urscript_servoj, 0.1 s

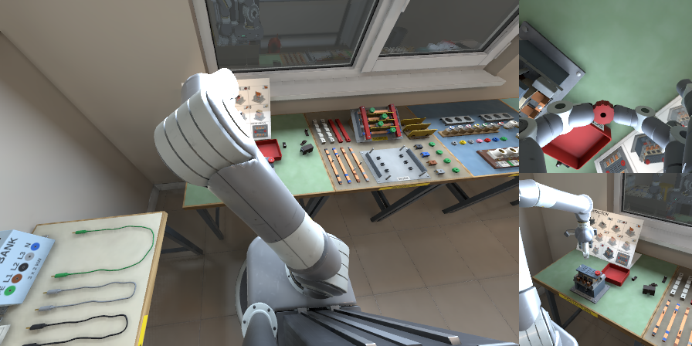R joints -67 36 -57 97 11 77 -64, 556 239 122, 0 0 -100, 73 69 0, 18, tips 0 -24 157, 30 95 176, 0 17 160, -30 95 176. Torso joints 644. Base. Head -3 56. Camera 11 153 701, 56 -3 -83, -6 -100 0
servoj([-1.1759, 0.6223, -1.0013, 1.6970, 0.1944, 1.3475, -1.1251])
rq_move(225)
set_thumb([0.000, -0.024, 0.157])
set_index([0.030, 0.095, 0.176])
set_middle([0.000, 0.017, 0.160])
set_ring([-0.030, 0.095, 0.176])
set_torso([0.644])
set_base([0.000, 0.000, 0.0000])
set_head([-0.0598, 0.9739])

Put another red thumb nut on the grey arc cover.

servoj([-1.1254, 0.5381, -0.9159, 1.6664, 0.0710, 1.3794, -1.4619])
rq_move(251)
set_thumb([0.000, -0.018, 0.154])
set_middle([0.000, 0.006, 0.155])
set_base([0.000, 0.000, -0.0004])
